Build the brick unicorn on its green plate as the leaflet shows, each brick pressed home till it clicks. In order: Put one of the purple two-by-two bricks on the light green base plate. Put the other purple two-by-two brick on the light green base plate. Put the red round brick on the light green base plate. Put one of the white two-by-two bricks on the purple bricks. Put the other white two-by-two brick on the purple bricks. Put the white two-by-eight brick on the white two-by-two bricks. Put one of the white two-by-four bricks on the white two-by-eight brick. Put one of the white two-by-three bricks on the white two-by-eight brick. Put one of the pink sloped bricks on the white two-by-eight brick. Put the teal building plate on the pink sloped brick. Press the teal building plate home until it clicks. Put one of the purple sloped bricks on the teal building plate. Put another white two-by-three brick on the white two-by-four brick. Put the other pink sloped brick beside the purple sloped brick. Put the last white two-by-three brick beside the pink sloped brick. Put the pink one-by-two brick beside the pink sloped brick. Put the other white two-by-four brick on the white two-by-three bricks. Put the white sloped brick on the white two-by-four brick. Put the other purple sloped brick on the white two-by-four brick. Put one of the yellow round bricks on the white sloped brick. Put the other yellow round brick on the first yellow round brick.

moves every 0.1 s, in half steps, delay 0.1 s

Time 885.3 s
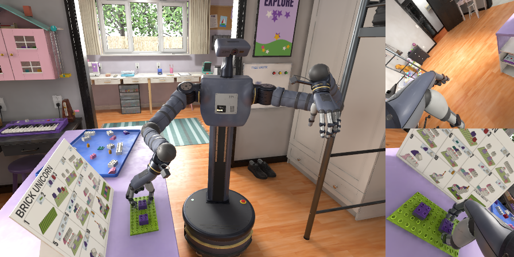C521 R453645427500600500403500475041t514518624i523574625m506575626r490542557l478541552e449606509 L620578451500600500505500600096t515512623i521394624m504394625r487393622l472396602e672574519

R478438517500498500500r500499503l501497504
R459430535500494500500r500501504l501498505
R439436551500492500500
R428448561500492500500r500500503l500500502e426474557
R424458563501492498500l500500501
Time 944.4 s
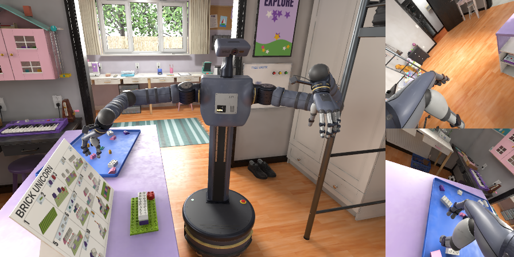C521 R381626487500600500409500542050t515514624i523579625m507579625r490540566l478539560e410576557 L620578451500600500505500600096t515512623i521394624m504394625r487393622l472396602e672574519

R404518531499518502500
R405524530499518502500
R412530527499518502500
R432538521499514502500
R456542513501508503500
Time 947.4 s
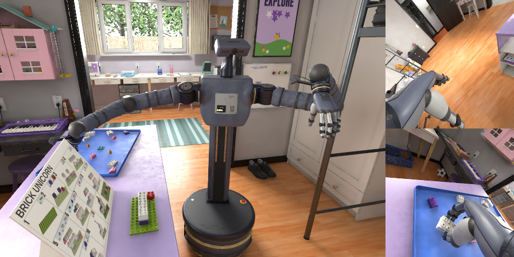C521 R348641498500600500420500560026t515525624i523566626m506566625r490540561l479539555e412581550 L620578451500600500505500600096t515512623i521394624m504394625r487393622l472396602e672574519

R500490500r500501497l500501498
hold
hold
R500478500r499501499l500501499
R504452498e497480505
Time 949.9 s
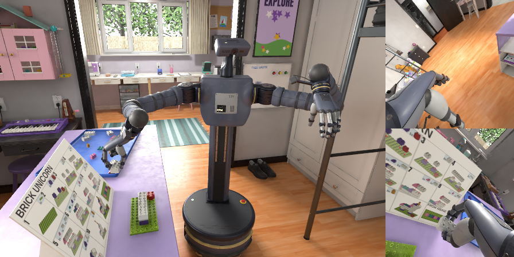C521 R425617445500600500400500499026t515525624i524566626m507566625r490543556l478542551e427580520 L620578451500600500505500600096t515512623i521394624m504394625r487393622l472396602e672574519

R588508440499478502500
R584516442497478501500
R570534454498482499500
R549550467500488500500
R524546485e518516490
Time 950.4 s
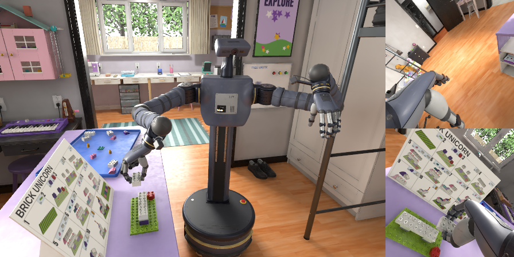C521 R450621428499600499403499477026t515525624i524566626m507566625r490543556l478542551e441583507 L620578451500600500505500600096t515512623i521394624m504394625r487393622l472396602e672574519

R507534497e503506499
R499520502e498506503
R497512501
R500506500
R500504500
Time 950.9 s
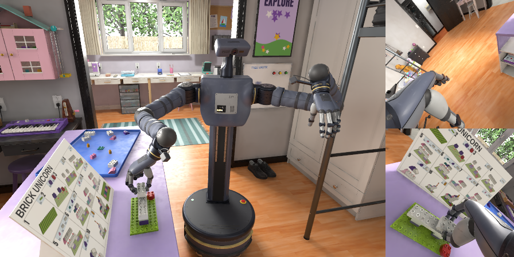C521 R453630426499600499403499475026t515525624i524566626m507566625r490543556l478542551e443586506 L619578451500600500505500600096t515512623i521394624m504394625r487393622l472396602e672574519

hold
hold
hold
hold
R502502501500502500500
R503504502500504500500
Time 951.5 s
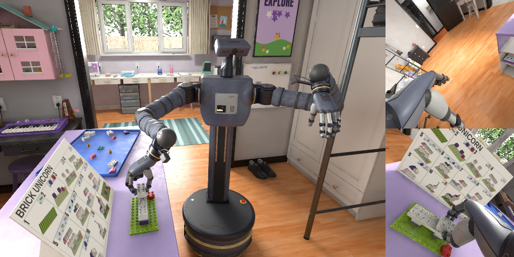C521 R453630426499600499403499475026t515525624i524566626m507566625r490543556l478542551e443586506 L620578451500600500505500600096t515512623i521394624m504394625r487393622l472396602e672574519

R502504501
R500504500
R503504499
R504502498
R501500498
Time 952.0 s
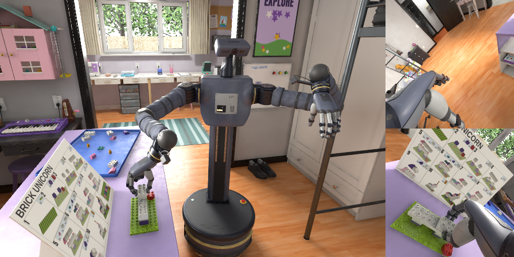C521 R454632426499600499403499477026t515525624i524566626m507566625r490543556l478542551e444587505 L620578451500600500505500600096t515512623i521394624m504394625r487393622l472396602e672574519

R497500501
hold
R498502503
hold
R502502501
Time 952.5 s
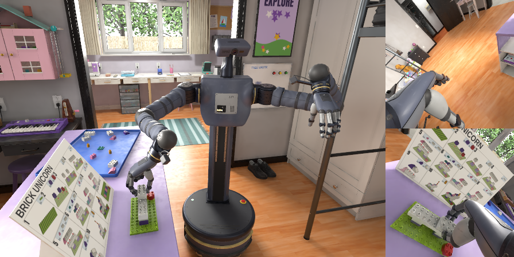C521 R453632426499600499403499477026t515525624i524566626m507566625r490543556l478542551e444587505 L620578451500600500505500600096t515512623i521394624m504394625r487393622l472396602e672574519

hold
R501506498
R500512500
R500520500t504531488i498483494
R500526500
R500530500
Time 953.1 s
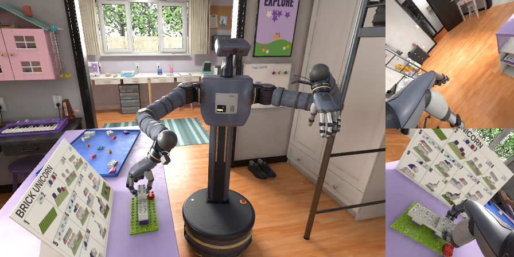C521 R454632426499600499403499477025t515525624i524566626m507566625r490543556l478542551e444587506 L620578451500600500505500600096t515512623i521394624m504394625r487393622l472396602e672574519

R501530498
R501522498t503531489i498485495
R501512498
R501500498
R501500498
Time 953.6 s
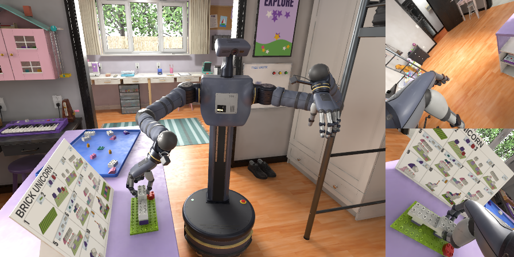C521 R453633426499600499403499477025t515525624i524566625m507566625r490543556l478542551e444588505 L620578451500600500505500600096t515512623i521394624m504394625r487393622l472396602e672574519

hold
R502500501
R500500500
hold
Rt502524493i498488497m499488496
Rt501508498i499496499m500496499
R499498502t500499500i500501500m500501500
Rt500498500i500502500m500502500
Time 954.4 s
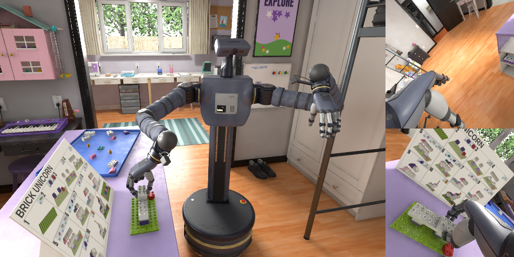C521 R454633426499600499403499477027t515524624i524566626m507566626r490543556l478542551e444587505 L620578451500600500505500600096t515512623i521394624m504394625r487393622l472396602e672574519

R500498500t500498500i500503500m500503500
R500496500t500497500i500504500m500504500
R500490500t500490500i500511500m500511500r500498504l501498503
R500474500t500492500r500499504l500499503
R497456505r500498507l500499504
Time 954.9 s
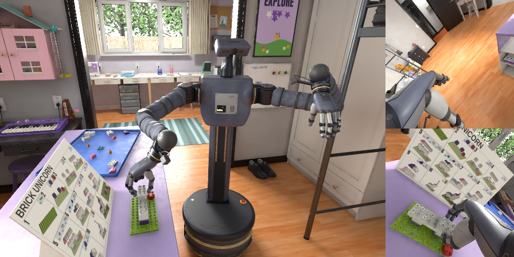C521 R454632426499600499403499477040t515518624i524573626m507573626r490542557l478541552e444587505 L620578451500600500505500600096t515512623i521394624m504394625r487393622l472396602e672574519

R479448529t500499500r500500504
R459448557500502500500i500501500r500500503l501498504e443476542
R444462576r500500502e429478559
R438482586501502498500r500500502l501499503
R437494591r500500502
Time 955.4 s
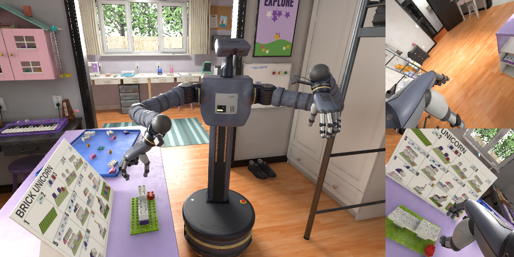C521 R446619437499600499403499478051t515513624i524579626m507579626r490541564l479539558e433582514 L620578451500600500505500600096t515512623i521394624m504394625r487393622l472396602e672574519

R437498591503502499500r500499501
R436504589503506499500r500499501
R437506588501508498500
R437510588501512498500
R436514589502514501500
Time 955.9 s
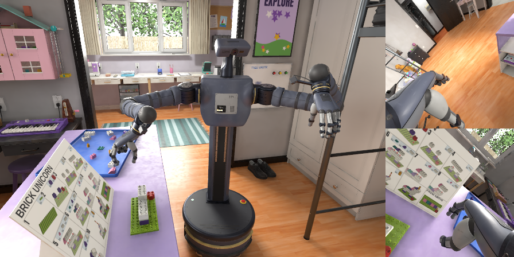C521 R429619462500600499402500481051t515514624i524579626m507579626r490540566l479539559e416580538 L620578451500600500505500600096t515512623i521394624m504394625r487393622l472396602e672574519

R439518589502516501500
R440522587500520500500
R439524584501522498500
R439528584501524498500
R439534584500524500500
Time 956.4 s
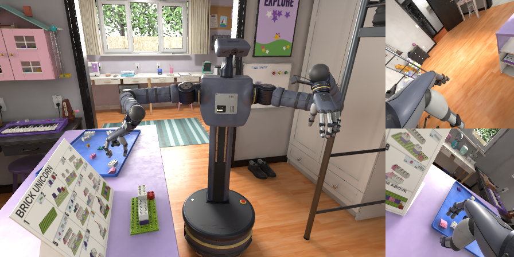C521 R413624484500600499400499496051t515514624i524579626m507579626r490540566l479539559e409574563 L620578451500600500505500600096t515512623i521394624m504394625r487393622l472396602e672574519

R444540580500522500500
R456546565501518498500
R469548544502512501500
R483540523502506501500
R494530506
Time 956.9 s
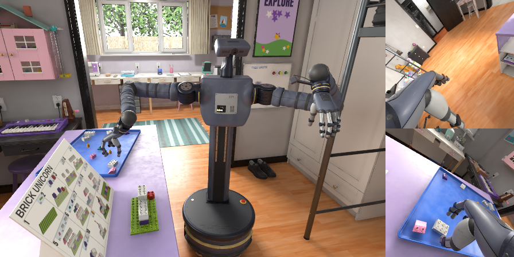C521 R398636506500600500401500517051t515514624i524579626m507579626r490540566l479539559e409566578 L620578451500600500505500600096t515512623i521394624m504394625r487393622l472396602e672574519

R500518500
R501510498
R500504500
hold
hold
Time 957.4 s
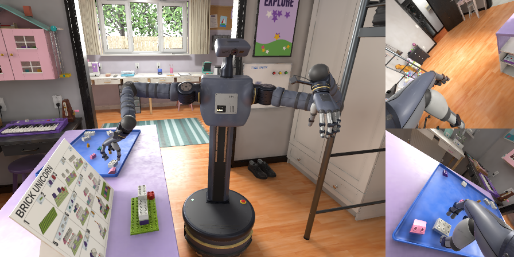C521 R398641506500600500402500518051t515514624i524579626m507579626r490540566l479539559e409567577 L620578451500600500505500600096t515512623i521394624m504394625r487393622l472396602e672574519

R500500500
R500502500t500504500i500496500m500495500
R500516500t500505500i500495500m500494500
R500530500t500505500i500494500m500494500
R500530500t500504500i500494500m500494500
R502522501t500504500i500494500m500494500
R502512501t500504500i500494500m500494500
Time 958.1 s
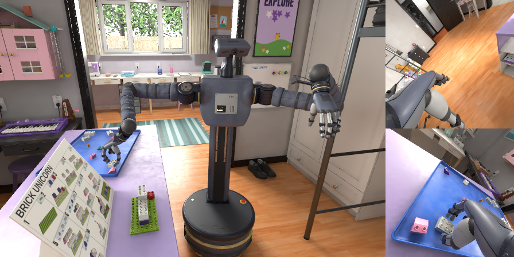C521 R397646506500600500402500518038t515519624i524573626m507572626r490540566l479539559e409568576 L619578451500600500505500600096t515512623i521394624m504394625r487393622l472396602e672574519

Rt500504500i500494500m500494500
Rt500504500i500494500m500494500
Rt500499500i500496500m500499500
Rt501512497i499495498m499495497r500500499l500500499
Rt502525493i498490496m499490495r500500497l500500498
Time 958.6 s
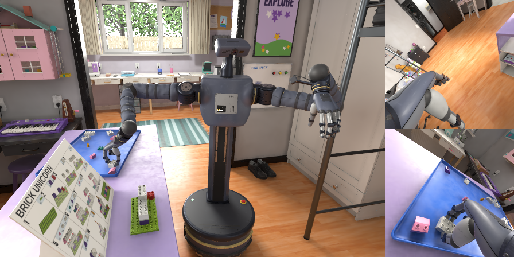C521 R398648506500600500402500518029t515521625i524565626m507565626r490540566l479539559e409568575 L620578451500600500505500600096t515512623i521394624m504394625r487393622l472396602e672574519

Rt503533489i498486495m499486494l501500497
R500498500r500500497
R500490500i498484495m499485494r500500497l501501497
R500480500r500500497
R500468500r500500497l500500498
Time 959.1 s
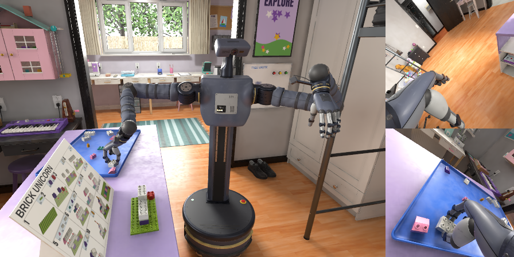C521 R398647506500600500402500518026t515524624i524565625m506565625r490540562l479539556e409568575 L620578451500600500505500600096t515512623i521394624m504394625r487393622l472396602e672574519

R500460500r500501497l500500498
R500466500
R500478500
R500490500r500501498l500501499
hold
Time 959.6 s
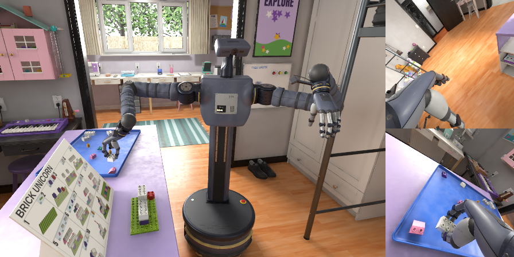C521 R398638506500600500402500518026t515524624i524565625m506564625r490541558l479540553e409566578 L620578451500600500505500600096t515512623i521394624m504394625r487393622l472396602e672574519

hold
R506484490500498500500r499501499l500501499
R517468477500494500500
R531462456500488500500
R543462433500482500500
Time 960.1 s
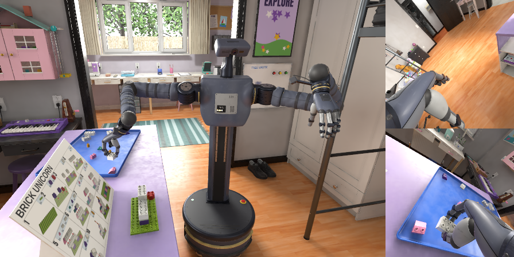C521 R399635504500600500401500516026t515524624i524565625m506564625r490542556l478541551e409567577 L619578451500600500505500600096t515512623i521394624m504394625r487393622l472396602e672574519

R552466419500480500500
R554470416500478500500
R554474416500478500500e507524422
R555474414500480500500e514520419
R555474414499482502500
